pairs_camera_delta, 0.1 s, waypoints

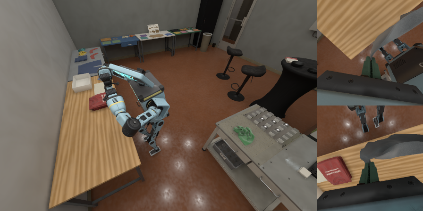R -460 -102 1128, 1 69 72, 37 67 -64, 3. L -347 56 979, 0 70 72, 46 -64 62, 2. Base. Camera 1187, 0 -69 -72

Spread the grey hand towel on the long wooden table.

R: position x=+0 y=+0 z=+0 rotation rx=-0.4 ry=-0.2 rz=+0.2 grip=+2 | L: position x=-1 y=+0 z=+1 rotation rx=+0.0 ry=+0.1 rz=+0.0 grip=-2 | base forward=-2 left=+34 turn_left=-0.4
